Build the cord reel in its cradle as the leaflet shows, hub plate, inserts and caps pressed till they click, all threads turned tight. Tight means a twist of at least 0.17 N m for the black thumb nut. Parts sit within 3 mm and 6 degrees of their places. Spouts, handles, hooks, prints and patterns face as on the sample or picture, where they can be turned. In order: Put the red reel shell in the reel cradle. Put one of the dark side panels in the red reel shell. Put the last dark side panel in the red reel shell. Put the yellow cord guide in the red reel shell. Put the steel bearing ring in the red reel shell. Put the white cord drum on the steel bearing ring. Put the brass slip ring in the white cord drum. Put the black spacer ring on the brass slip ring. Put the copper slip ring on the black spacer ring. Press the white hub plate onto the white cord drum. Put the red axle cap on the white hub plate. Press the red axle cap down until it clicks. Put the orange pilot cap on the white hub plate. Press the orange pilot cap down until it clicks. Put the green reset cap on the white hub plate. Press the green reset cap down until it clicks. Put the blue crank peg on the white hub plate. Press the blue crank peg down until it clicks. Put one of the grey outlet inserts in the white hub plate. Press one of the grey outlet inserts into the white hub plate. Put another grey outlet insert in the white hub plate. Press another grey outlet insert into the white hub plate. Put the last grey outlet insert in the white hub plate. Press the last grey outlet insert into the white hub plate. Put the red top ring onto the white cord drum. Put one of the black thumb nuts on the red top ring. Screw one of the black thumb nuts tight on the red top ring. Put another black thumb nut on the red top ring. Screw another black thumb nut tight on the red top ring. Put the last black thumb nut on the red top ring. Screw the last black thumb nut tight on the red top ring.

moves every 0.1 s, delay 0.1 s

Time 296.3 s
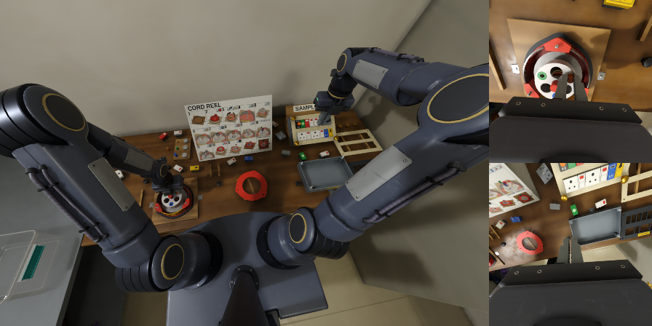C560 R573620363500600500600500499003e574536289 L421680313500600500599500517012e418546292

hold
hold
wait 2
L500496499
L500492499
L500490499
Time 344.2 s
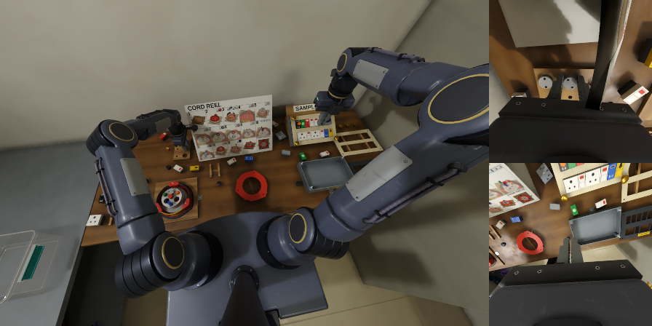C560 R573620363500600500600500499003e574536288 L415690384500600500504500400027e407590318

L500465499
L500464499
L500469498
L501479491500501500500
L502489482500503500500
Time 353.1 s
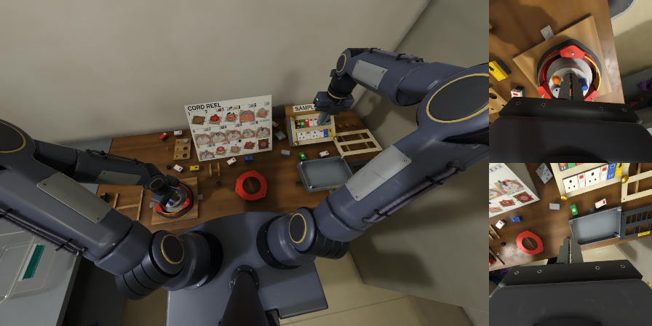C560 R573620364500600500600500499003e573537290 L420679306499600500466500406003e399549282

R498499500 L499500500500500500500
hold
hold
hold
hold
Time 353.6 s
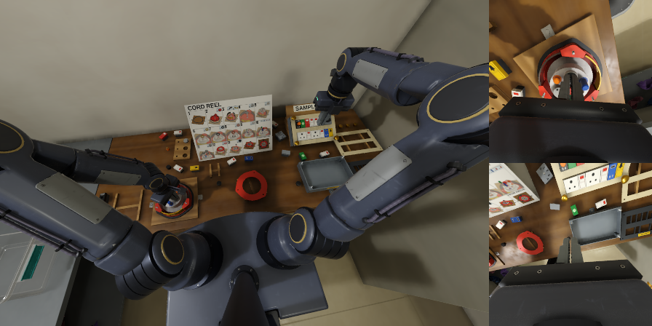C560 R573620363500600500600500499003e574536289 L421678306499600500466500406003e400548280

R500500499 L500495498
L500488499
L499478502
L498474506
L497480509500498500500
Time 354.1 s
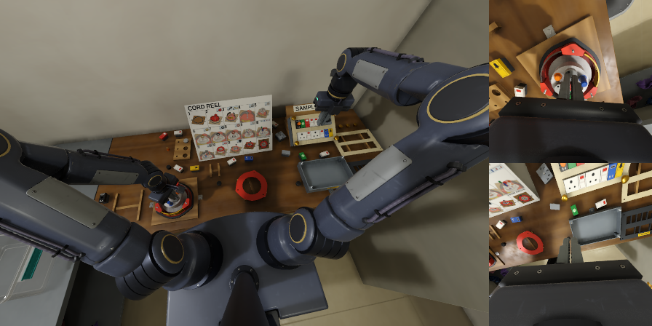C560 R573620363500600500600500499003e574536289 L420673306499600500466500406003e400545275

L496490511500496499500
L495498517500494499500
L492501524500491500500
L489503535500488500500
L486504544500485500500
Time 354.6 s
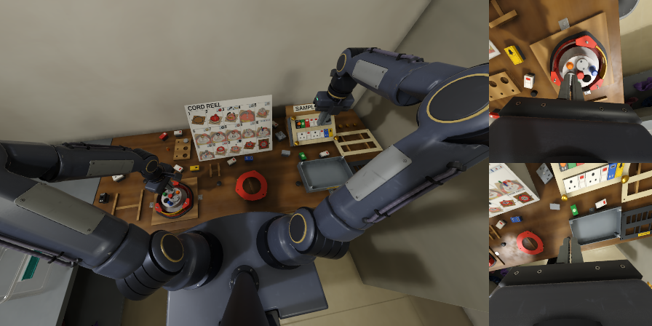C560 R573620363500600500600500499003e574536289 L418668315499600500474500403003e400545274

L485505549500484500500
L484505551500484500500
L485504550500484500500
L486504548501484500500
L489504545501485500500
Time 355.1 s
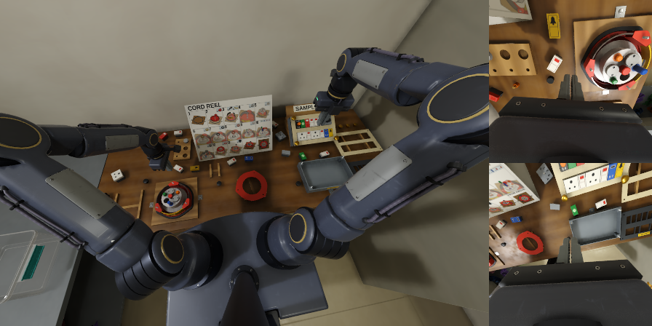C560 R573620363500600500600500499003e574536289 L410671341500600499504499400003e397556288

L493504540501486500536
L496504538501488500500
L499504537500489500500
L502504542500488501500
L506505548501487501500
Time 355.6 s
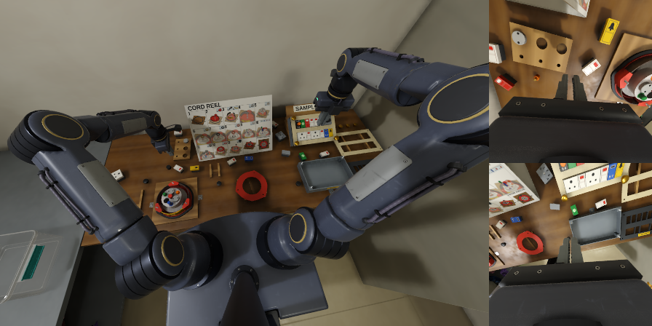C560 R573620363500600500600500499003e574536289 L406673364501600499529499404017e400568302

L508506548501486500500
L508505544501486500500
L506504533501488500500
L504504522501491500500
L503507515501494500500
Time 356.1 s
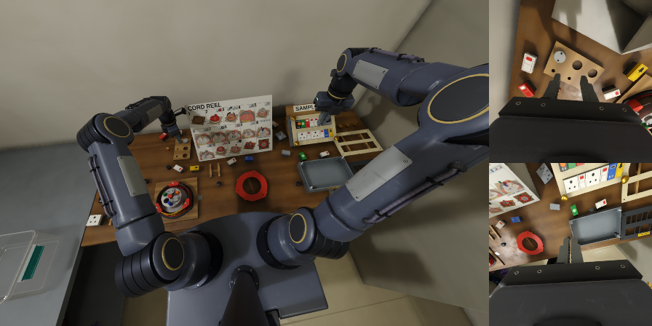C560 R573620363500600500600500499003e574536288 L410677388500600499551499414039e409584317

L502511512
L502516508500499500500
L501517504
L500512501
L499507499
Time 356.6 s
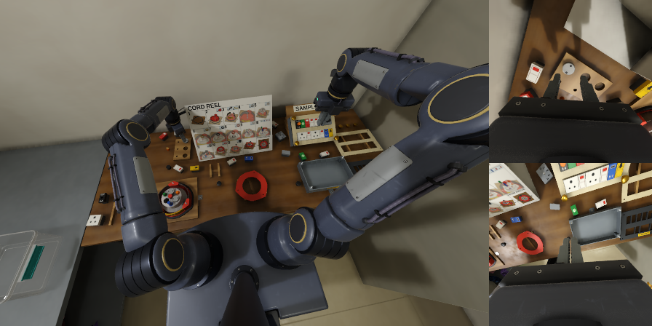C560 R573620363500600500600500499003e574536288 L411683394501600499556499417039e413594322

hold
L500501499
hold
hold
hold
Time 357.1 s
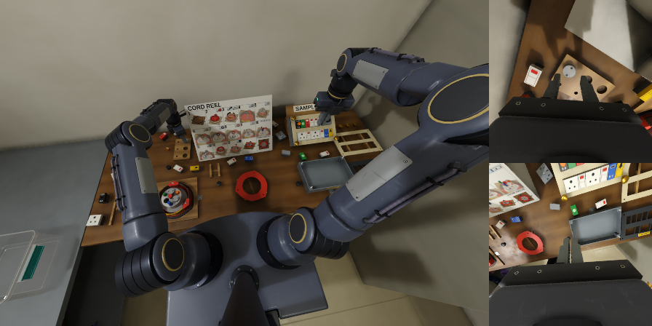C560 R573620363500600500600500499003e574536288 L411686394500600500556499417039e413596322

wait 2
L500503500500499500500
L499507500501498500500
L499510500501497500500
L499510500
L500509500500499501500
L500507500
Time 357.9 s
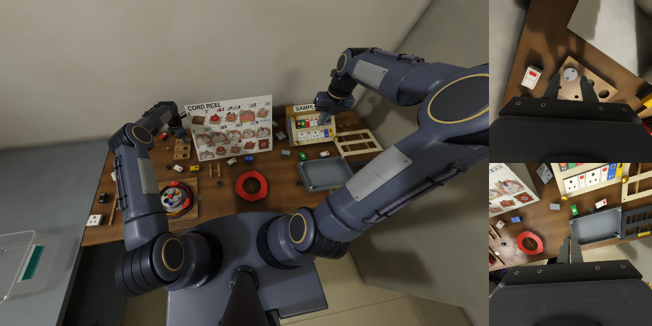C560 R573620363500600500600500499003e574536288 L411690395501600500559500419039e414599323

L500504499
hold
hold
L500499499500500500484
hold
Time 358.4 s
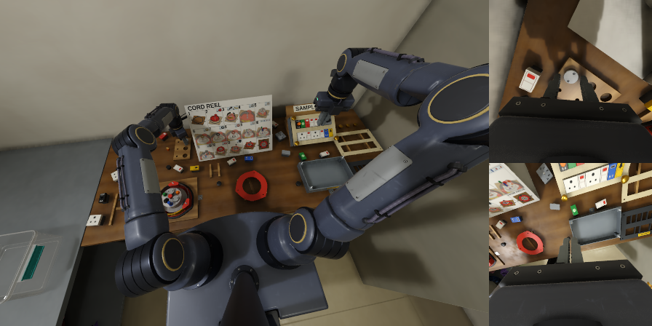C560 R573620363500600500600500499003e574536288 L410692395500600500559500419039e414600323

hold
hold
hold
hold
L500499499500500499495
hold
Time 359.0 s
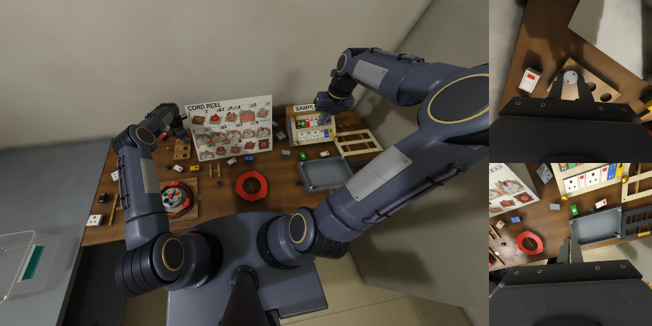C560 R573620363500600500600500499003e574536288 L410692395500600500559500419027e414600323

L500499498
hold
hold
L500493499
L500486499
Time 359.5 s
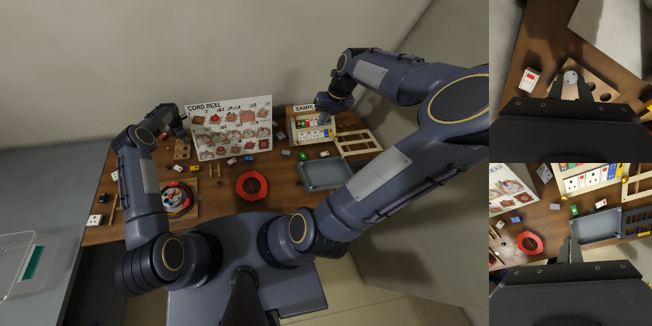C560 R573620363500600500600500499003e574536288 L410692395500600500559500419027e414600323

L500474498
L500465495
L498462487
L496467475e484461481
L494479462500499500500e480460475
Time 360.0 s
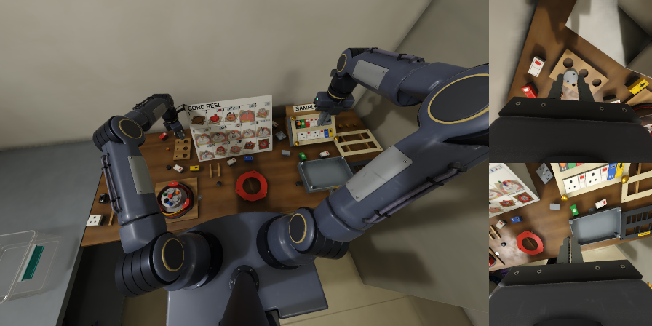C560 R573620363500600500600500499003e574536288 L410676391500600500559500420027e412588320

L493489453e480461471
L492496449500499500500
L492497448
L492497447499499500500
L492497447
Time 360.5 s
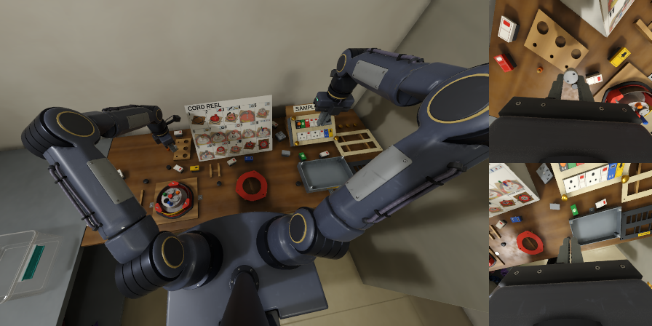C560 R573621363500600500600500499003e574536288 L406672366500600501561501421027e402567304

L492497447499499500500
L493497448
L494497447500499499500
L496496448500498500500
L500495448
